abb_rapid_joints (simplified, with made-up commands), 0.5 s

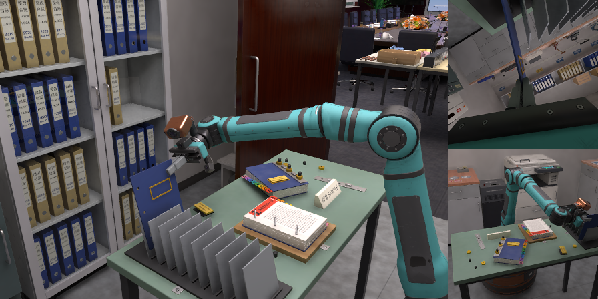R joints -24 13 91 77 81 -88, 652 502 211, -30 92 -25, -94 -24 25, 3. Base. Camera -249 1011 695, 72 -58 -38, -62 -78 0
MoveAbsJ [-24.2,12.7,91.3,77.2,80.6,-87.5], v10, fine, tool0;
g_MoveTo 2.6;
Set_base [0.0,0.0,0.0];

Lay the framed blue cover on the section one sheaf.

MoveAbsJ [-14.1,12.1,84.8,75.2,91.7,-82.8], v300, fine, tool0;
g_MoveTo 0.0;
Set_base [0.0,-0.1,0.0];
